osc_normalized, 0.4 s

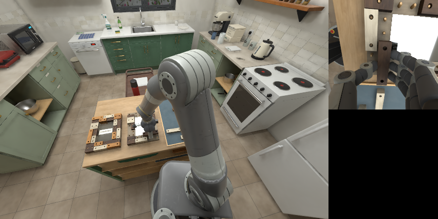R 396 281 64, 2 1 -100, 96 26 2, 24, tips 0 -25 176, 30 24 178, 0 23 178, -30 22 178. Base. Camera 16 160 815, 63 3 -78, 4 -100 0

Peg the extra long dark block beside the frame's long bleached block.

[-0.010, -0.006, -0.080, -0.006, 0.000, -0.003, 0.87, 0.000, 0.000, 0.000, 0.000, 0.000, 0.000, 0.000, 0.000, 0.000, 0.000, 0.000, 0.000, 0.000, 0.000, 0.000]
